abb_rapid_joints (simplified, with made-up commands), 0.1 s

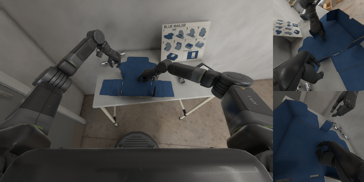R joints 72 31 -91 77 88 -41 -21, 538 -76 12, -1 -2 -100, 46 89 -2, 0, tips 33 78 95, 29 110 121, 6 40 64, -10 38 59, -22 37 54. L joints 73 23 -58 56 79 -81 -57, 605 161 115, 4 23 -97, -16 96 22, 9, tips 15 -29 124, 15 -63 125, 7 -44 74, -10 -40 66, -22 -39 59. Torso joints 292. Base. Head 0 55. Camera 84 0 589, 54 0 -84, 0 -100 0
T_ROB_R: MoveAbsJ [72.4,31.1,-91.0,77.1,88.3,-41.2,-21.3], v10, fine, tool0;
T_ROB_R: g_MoveTo 0.0;
T_ROB_R: Set_thumb [33.2,78.3,94.5];
T_ROB_R: Set_index [28.7,110.0,121.1];
T_ROB_R: Set_middle [5.6,39.8,64.5];
T_ROB_R: Set_ring [-10.1,37.5,58.9];
T_ROB_R: Set_little [-22.0,37.2,54.0];
T_ROB_L: MoveAbsJ [72.6,23.0,-58.5,56.0,79.4,-80.7,-56.9], v10, fine, tool0;
T_ROB_L: g_MoveTo 9.3;
T_ROB_L: Set_thumb [15.3,-28.9,124.1];
T_ROB_L: Set_index [15.2,-63.0,125.1];
T_ROB_L: Set_middle [6.5,-43.6,74.2];
T_ROB_L: Set_ring [-9.8,-40.1,65.9];
T_ROB_L: Set_little [-21.6,-39.0,59.0];
Set_torso [291.7];
Set_base [0.0,0.0,0.0];
Set_head [0.0,55.0];

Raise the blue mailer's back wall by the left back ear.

T_ROB_R: MoveAbsJ [72.9,30.5,-91.8,77.0,87.5,-42.3,-20.2], v50, fine, tool0;
T_ROB_R: Set_thumb [33.1,78.9,94.1];
T_ROB_R: Set_index [28.7,107.5,122.0];
T_ROB_R: Set_middle [5.8,39.5,64.6];
T_ROB_R: Set_ring [-10.1,37.7,58.7];
T_ROB_R: Set_little [-21.7,37.0,54.7];
T_ROB_L: MoveAbsJ [72.8,21.0,-57.6,52.5,80.6,-79.6,-62.0], v150, fine, tool0;
T_ROB_L: g_MoveTo 10.0;
T_ROB_L: Set_thumb [14.5,-28.9,124.0];
T_ROB_L: Set_index [14.8,-64.2,125.0];
T_ROB_L: Set_middle [7.1,-43.6,74.3];
T_ROB_L: Set_ring [-9.8,-40.2,65.4];
T_ROB_L: Set_little [-21.4,-39.0,59.0];
